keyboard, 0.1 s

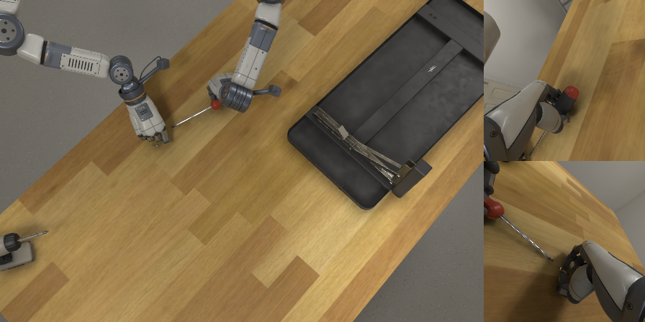R -265 1209 510, 1 100 1, 47 0 -88, 7, tips 18 32 106, 18 62 107, 6 44 68, -10 41 60, -22 40 55. L -75 1191 593, -12 99 -7, 22 -5 -97, 2, tips 15 -37 122, 21 -57 124, 4 -52 124, -13 -55 120, -27 -56 107. Camera 1205, -3 94 33, 100 3 0

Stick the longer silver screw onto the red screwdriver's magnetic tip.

R> r3 z4 middle 0 0 1 ring 0 -1 1 little -1 0 1 L> x2 thumb 0 7 2 index 0 -5 1 ring 0 -2 1 little -1 -1 0
